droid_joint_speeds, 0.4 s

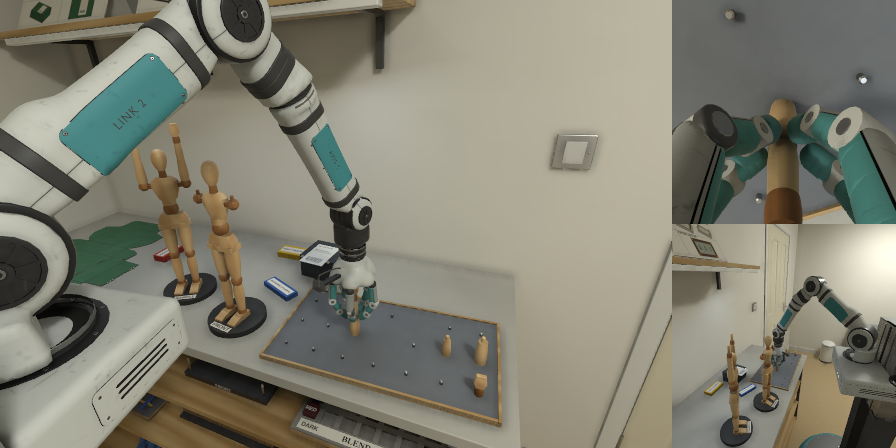R joints 28 48 103 0 30 -32, 518 -246 71, -1 0 -100, 100 7 -1, 20, tips 0 -17 147, 16 -5 147, 11 15 147, -11 15 147, -18 -6 146. Torso joints 801. Camera -141 -408 600, 88 26 -41, 26 -96 -4

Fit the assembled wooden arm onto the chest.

[0.00, 0.00, 0.00, 0.00, 0.00, 0.00, 0.99, 0.000, 0.001, -0.001, -0.003, 0.000, -0.001, -0.002, -0.002, -0.002, 0.000, -0.003, 0.000, 0.004, 0.001, -0.001, 0.000]
